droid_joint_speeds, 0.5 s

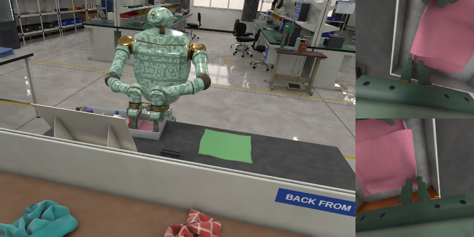R joints 65 5 -59 69 84 -118 0, 558 -38 830, 8 0 -100, 100 1 8, 14. L joints 79 17 -85 74 99 -98 -1, 558 81 831, 7 0 -100, -100 -2 -7, 14. Torso joints 299. Base. Camera 1758 340 1531, -89 -10 -45, -15 99 7

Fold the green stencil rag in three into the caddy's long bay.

[0.12, 0.03, 0.02, 0.13, 0.26, -0.26, 0.23, 0.87, 0.15, 0.04, 0.02, 0.13, 0.20, -0.17, 0.14, 0.88, 0.000, 0.000, 0.000, 0.000]
